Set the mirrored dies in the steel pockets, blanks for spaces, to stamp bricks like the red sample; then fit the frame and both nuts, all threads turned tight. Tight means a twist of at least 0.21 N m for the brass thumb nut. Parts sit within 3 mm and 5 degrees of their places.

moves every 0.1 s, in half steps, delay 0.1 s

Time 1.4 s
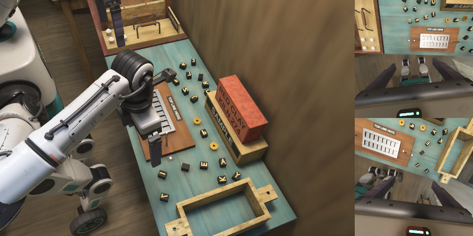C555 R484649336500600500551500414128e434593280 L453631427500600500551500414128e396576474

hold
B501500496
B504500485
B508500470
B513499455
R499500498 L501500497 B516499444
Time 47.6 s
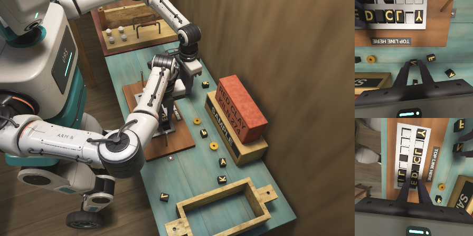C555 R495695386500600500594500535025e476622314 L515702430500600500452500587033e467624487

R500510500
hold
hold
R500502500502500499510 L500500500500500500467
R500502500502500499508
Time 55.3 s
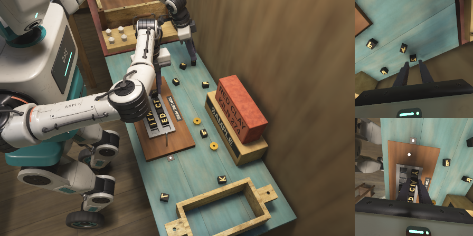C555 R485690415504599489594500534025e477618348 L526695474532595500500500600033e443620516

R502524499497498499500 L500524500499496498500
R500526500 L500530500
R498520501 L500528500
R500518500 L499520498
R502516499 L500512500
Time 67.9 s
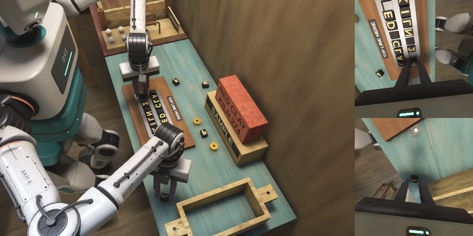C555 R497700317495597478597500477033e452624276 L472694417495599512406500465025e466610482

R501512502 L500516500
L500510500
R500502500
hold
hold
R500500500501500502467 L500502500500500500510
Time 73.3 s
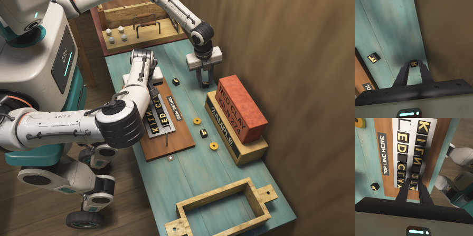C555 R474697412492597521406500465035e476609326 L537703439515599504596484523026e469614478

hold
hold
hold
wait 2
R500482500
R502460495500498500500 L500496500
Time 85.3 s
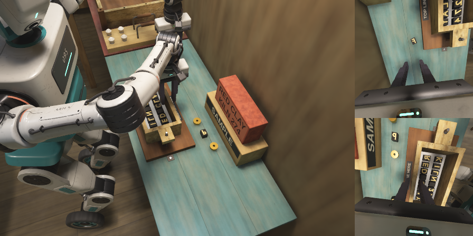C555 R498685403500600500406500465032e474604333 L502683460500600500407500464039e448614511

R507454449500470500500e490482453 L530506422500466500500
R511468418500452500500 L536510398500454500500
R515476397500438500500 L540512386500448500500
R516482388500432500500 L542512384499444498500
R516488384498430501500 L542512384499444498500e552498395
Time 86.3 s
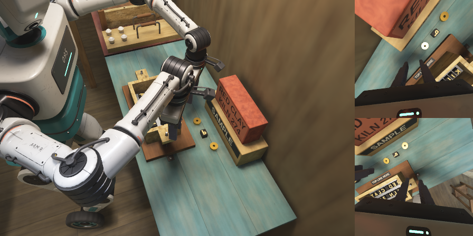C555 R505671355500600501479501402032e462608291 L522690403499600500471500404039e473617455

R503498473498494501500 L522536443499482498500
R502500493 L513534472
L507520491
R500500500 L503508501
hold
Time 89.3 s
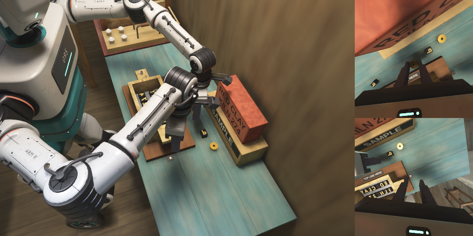C555 R507671349500600500483500401038e462609291 L522690396501600500509500400029e472613455

R551524524498500494500 L419440565499420503500
R571540534499500492500e534508549 L409452568501418502500
R586550540499500490500 L406462571501418502500
R591554542497500486500 L404470572499418504500e448450588
R591560542497500486500 L405476574499418504500
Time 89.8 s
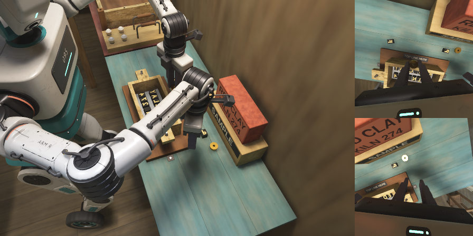C555 R524681358505600499483500401038e471613305 L499675413502600500575499434029e461598482

R586564540500498487500 L404480572501420502500
R561562527500498489500 L406488571501430502500
R533554516 L414498564501444504500
R515534505 L439514545501468504500e459496546
R506516500 L467526527e480502526
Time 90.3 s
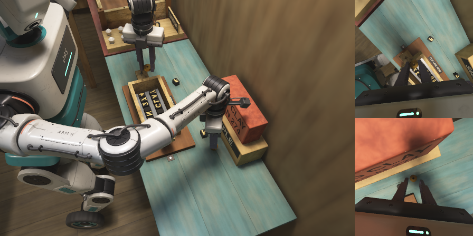C555 R540696365513599498484500401038e476622316 L474672431501600500600499491029e446592501

R502504499 L485522512501498502500
L497512503
L500504500
hold
hold
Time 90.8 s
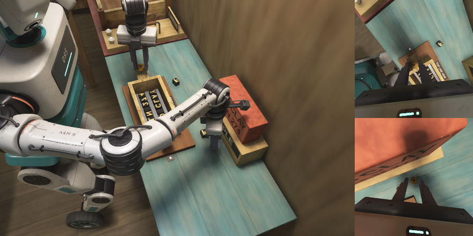C555 R540697365513599498484500401038e476622316 L472676434500600500600500494029e445593502

hold
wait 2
R498512501 L502504499
R497526499 L502510499
R499534498e500508500 L500514500
R500532500 L499516498
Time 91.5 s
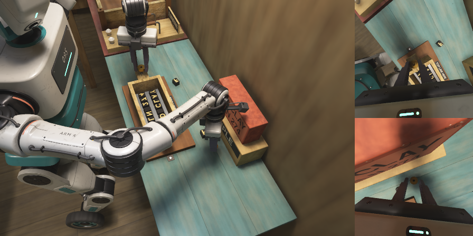C555 R540702365513599498484500401038e477623316 L472678434500600500600500493029e446594502

R501520502 L499514498
R500514500 L500512500
L500508500
L500502500
hold
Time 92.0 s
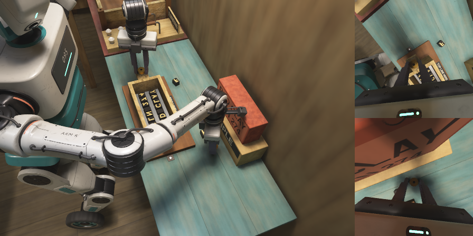C555 R540705365513599498484500401038e477625316 L472680434500600500600500493029e447595502

hold
R500500500500502500461
hold
hold
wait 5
R497484499
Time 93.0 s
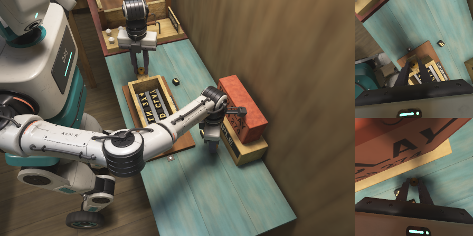C555 R540705365513599498483500401028e477625316 L472680434500600500600500493029e447595502

R491466499
R468442499
R441428500
R418422497e474448450
R406426497e467444450
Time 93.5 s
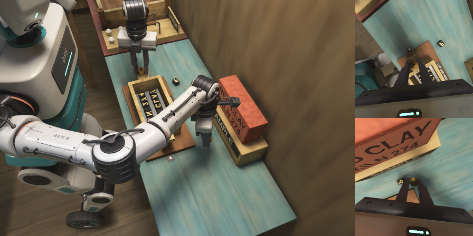C555 R528689365514599498483500401028e473615307 L472680434500600500600500493029e447595502

R399430497499500503500
R399434495
R403442496
R412458497
R438488499
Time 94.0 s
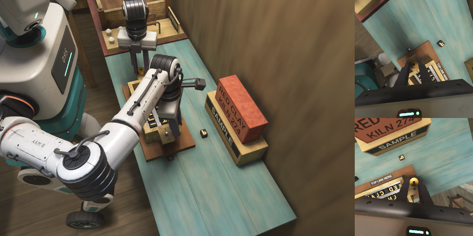C555 R502673364514599498483500401028e464605296 L472680434500600500600500493029e447595502

R466512499
R487518500
R496512499
hold
hold
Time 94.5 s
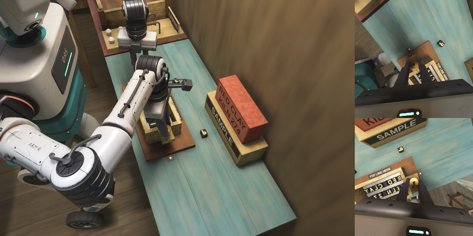C555 R498676364513599497483500401028e463606295 L472680434500600500600500493029e447595502

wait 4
R503504501
R503510501
R500514500e500498500
R499514498
R500512500
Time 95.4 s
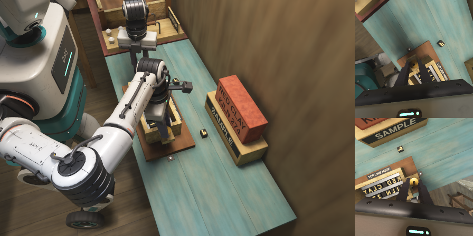C555 R498678364513599497483500401028e464606295 L472680434500600500600500493029e447594502

R500514500
hold
R502502499
hold
hold
R502502499499500498511
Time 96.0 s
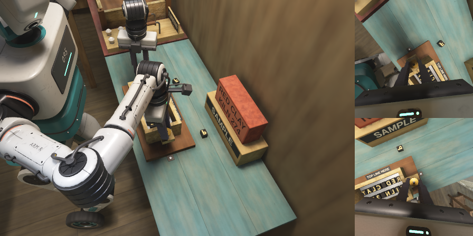C555 R498680364513599497483500401028e464607295 L472680434500600500600500493029e447595502

hold
hold
hold
hold
hold
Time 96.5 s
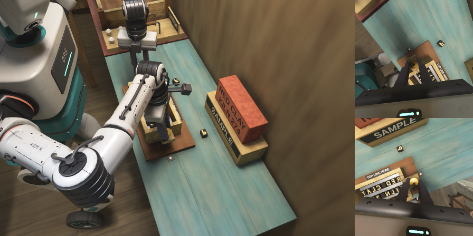C555 R498680364514599497483500401027e464607295 L472680434500600500600500493029e447594502

hold
hold
hold
hold
R498490501
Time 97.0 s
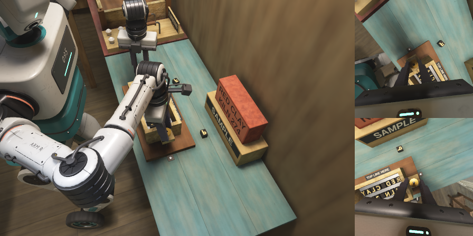C555 R498680364514599497483499401039e464607295 L472680434500600500600500493029e447594502

R500474500500498500500
R501470502501476502500
R501480504501438502500
R499492503499410504500e493514481
R499496503499396504500e495516485
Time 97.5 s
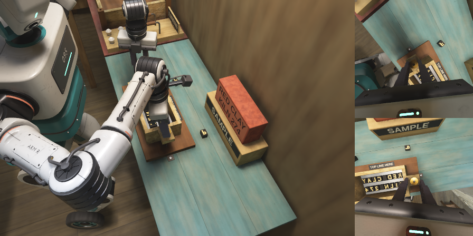C555 R498675364512599503524500403039e462608292 L472680434500600500600500493029e447594502

R499496503499394503500
R497496503497394503500
R498496501496392501500e504512501
R498496501496392501500
R497496499496394501500
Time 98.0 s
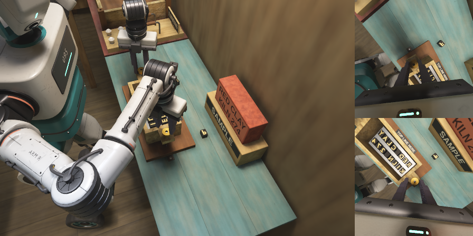C555 R497674365504600509592500460039e463611291 L472680434500600500600500493029e447595502

R497498499496394501500
R500496500496392499500e511506513
R499496498497392497500
R499494498497394497500
R501496497497394499500e509502514
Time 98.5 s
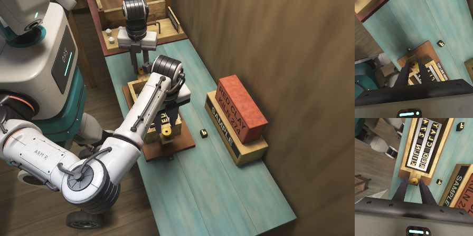C555 R497672364497600504576500564039e466615294 L472680434500600500600500493029e447595502

R501496497497394497500
R501496497499394496500
R502496499499394496500e504504505
R504496499499394496500
R502496499501394496500
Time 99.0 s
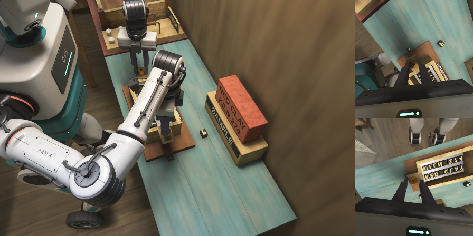C555 R497671364498600499486501599039e468616297 L472680434500600500600500493029e447595502

R502496499501396497500
R502498499501412497500e499504498
R503506501502438499500
R502508499502466499500
R502508499500486500500
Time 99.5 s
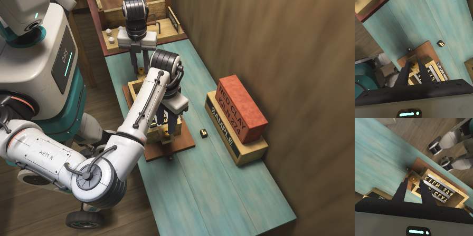C555 R498672364500600500426500567039e468619296 L472680434500600500600500493029e447595502

hold
R500502500
hold
hold
R500512500
R503526501
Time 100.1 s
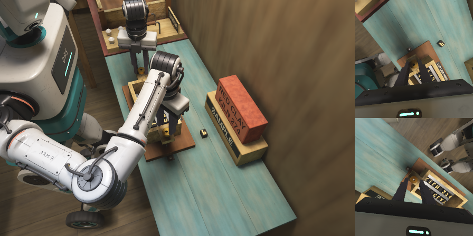C555 R498673364500600500425500566039e468619296 L472680434500600500600500493029e447595502

R503532501
R500532500
R500524500
R500514500
hold
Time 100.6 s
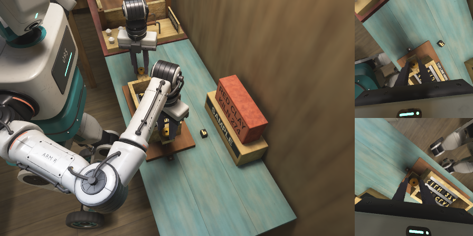C555 R498680364500600500425500566039e468623296 L472680434500600500600500493029e447595502

R500502500
hold
hold
R500500500500502500461
hold
hold
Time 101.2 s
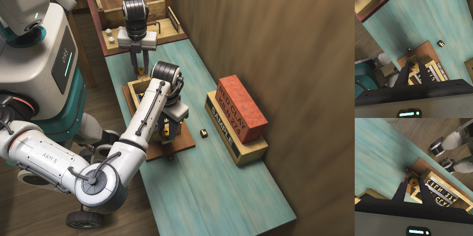C555 R498680364500600500425500567038e468623296 L472680434500600500600500493029e447595502

hold
hold
hold
R500500500500506500500 L500502500500508500500
R500500500500548500500e497490497 L500502500500548500500
R500500500502592499500 L500502500500592500500
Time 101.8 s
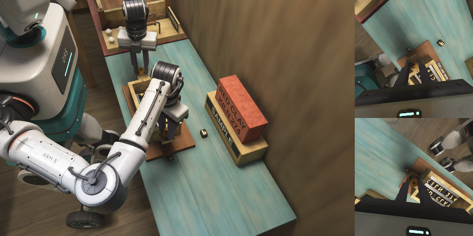C555 R498680364500600500436500577029e468622296 L472680434500600500598500478029e447596502

R500500500500612500500 L500502500500612500500e508520510
R500500500500614500500 L500502500500618500500
R500500500500616500500 L500502500500618500500
R500500500500616500500e498492501 L502502499500616500500e506520506
R499500503500616500500 L502502499500614500500
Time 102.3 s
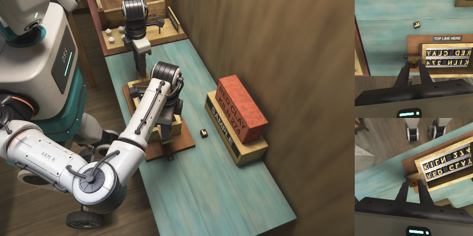C555 R498680364500600500538500592029e468620295 L471680434500600500526500404029e449602504

R499500503500616500500 L502502499500614500500e506518504
R499500503502614499500 L502502499500616500500
R501500502502614499500e497488499 L502502499500616500500e506518504
R501500502500616500500 L502502499500616500500
R501500502500616500500 L501502497500616500500e505516502
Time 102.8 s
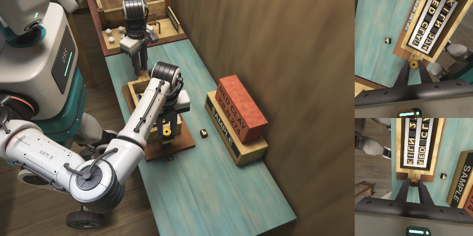C555 R498681364500600499600500508029e467618295 L471680434500600500427500432029e450607506

R501500502502614499500e498490501 L501502497500616500500
R501500502502616499500 L501502497498616501500
R501500502502616499500e498490501 L501502497498616501500
R501500502502616499500 L501502497498616501500
R501500502500614500500e496486501 L501502496500616500500e506514500
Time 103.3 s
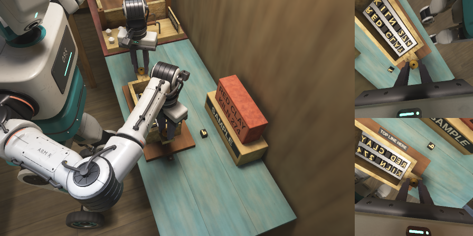C555 R498681364500600500553500415029e467615295 L472680434500600500406500535029e451611507

R503500501500614500500 L501500496500616500500
R503500501502616499500 L501500496498616501500e504512499
R503500501502616499500 L499500496498614501500
R503500501500616500500e497482503 L499500496500614500500
R503500501500616500500 L499500496500616500500
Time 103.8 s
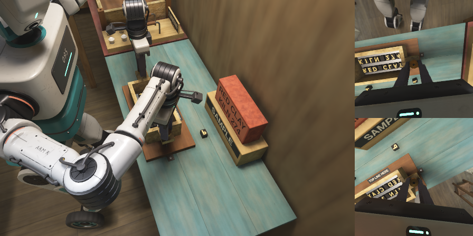C555 R498681364500600500449500414029e466611296 L472680434501600500487500599029e452615506

R503500501499616498500 L499500496500616500500e504510499
R502500499499616498500 L499500498501616502500
R502500499500614500500e496486501 L499500498501616502500
R502500499502606499500 L499500498500608500500
R500500500499568498500 L499500498500568500500
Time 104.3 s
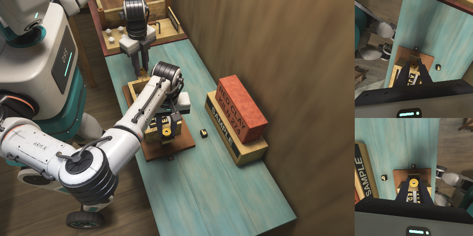C555 R498681364500600500400500503029e465608296 L472681434500600500581500558029e454619506

R500500500500524500500
hold
hold
R500500500500500500510 L500500500500500500510
hold
hold
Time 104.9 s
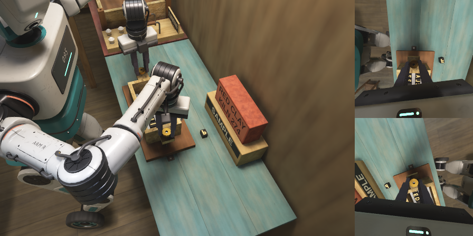C555 R498681364500600500401500514032e465608297 L472681434500600500587500550029e454619506

hold
hold
hold
R500500500500474500500 L500500500500476500500e497492503
R500500500500430500500 L500500500500430500500
R500500500500402500500e501508497 L500500500500400500500
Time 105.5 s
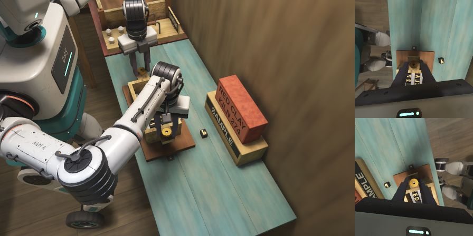C555 R498681364500600500400500498039e465609296 L472681434500600500579500562039e454618506

R500500500500392500500 L500500500500392500500
R500500500500390500500 L501500502500390500500e495488504
R500500500500390500500 L501500502500390500500
R500500500500390500500 L500500500500390500500e494484502
R500500500500390500500e502508499 L500500500500390500500
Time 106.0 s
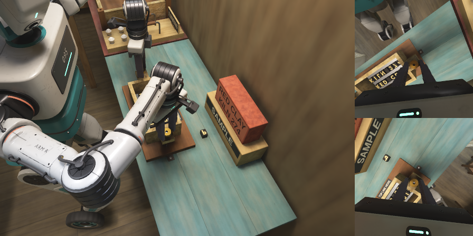C555 R498681364500600500449500414039e466612296 L472681434500600500487500599039e452615506

R500500500500390500500 L500500500500390500500
R500500500500390500500 L498500501500390500500
R500502500500390500500e502510499 L498500501500392500500e496486499
R500500500499390498500 L500500500500392500500
R500500500499390498500 L500500500500390500500
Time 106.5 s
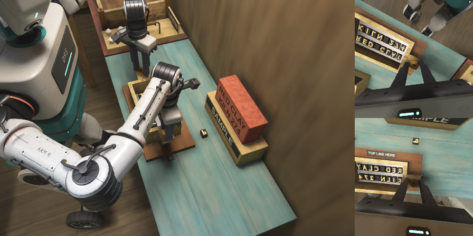C555 R498681364500600500549500413039e467615295 L472681434500600500408500539039e451611506

R500500500500390500500e503508501 L500500500500390500500e495482498
R502500499500390500500 L498500501500390500500
R500500500500390500500 L497500499500390500500
R500500500500390500500e503508501 L500500500500390500500e497484497
R500500500500390500500 L502500499500390500500
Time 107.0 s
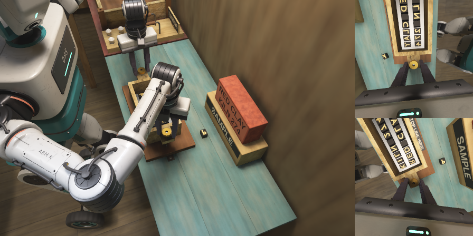C555 R498681364500600500600500499039e467618295 L472681434500600500420500440039e450607506

R500500500499390498500 L500500500500390500500e495482498
R500500500499390498500 L500500500498392501500
R500500500500390500500e500504500 L499500498498392501500e494482496
R500500500500390500500 L500500500501390502500
R500500500500390500500 L500500500500390500500
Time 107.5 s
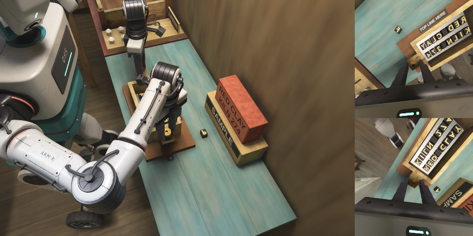C555 R498681364500600500551500586039e468620295 L472681434500600500511500401039e449602504

R500500500500388500500 L500500500500390500500e494480494
R500500500500390500500 L500500500500390500500
R500500500500390500500e500500500 L500498500500390500500
R500502500500390500500 L500500500500390500500e492478494
R500500500500390500500 L500500500500390500500
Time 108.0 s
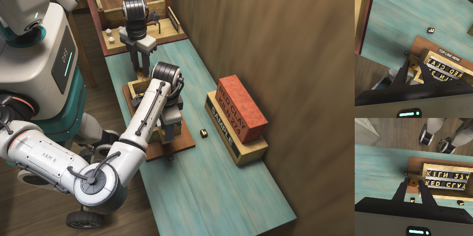C555 R498681364500600500450500587039e468622296 L472681434500600500592500460039e447597503

R500500500500414500500 L500500500500416500500
R500500500500460500500 L500500500499460498500
R500500500500490500500 L500500500
R500500500
hold
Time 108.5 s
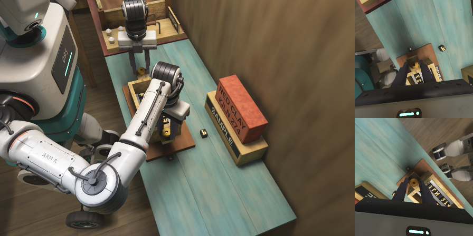C555 R498681364500600500415500552039e468623296 L472681434500600500600500508039e446595502

R500500500500502500461 L500500500500500500461
hold
hold
hold
hold
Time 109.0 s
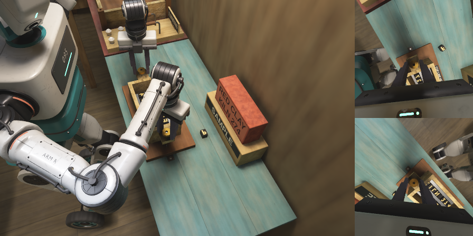C555 R498681364500600500415500553028e468623296 L472681434501600500600499508027e446595502

hold
R500500500500526500500 L500500500500528500500e500502500
R500500500500574500500 L500500500500574500500
R500500500500606500500e497488497 L500500500500606500500
R500500500500616500500 L500500500500616500500
